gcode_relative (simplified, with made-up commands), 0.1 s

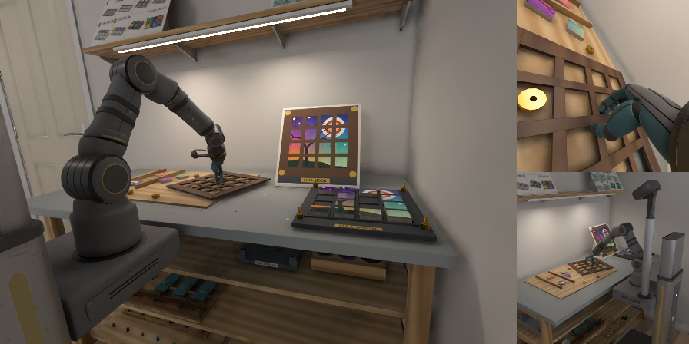R 545 -9 22, -1 0 -100, 92 40 -1, 25, tips 12 22 104, 16 57 104, 4 61 105. Base. Camera -321 -523 273, 91 36 -22, 35 -93 -6

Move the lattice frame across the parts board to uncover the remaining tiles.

G91 G1 X0.0 Y0.0 Z0.0 A0.0 B0.0 C0.0 S10.1
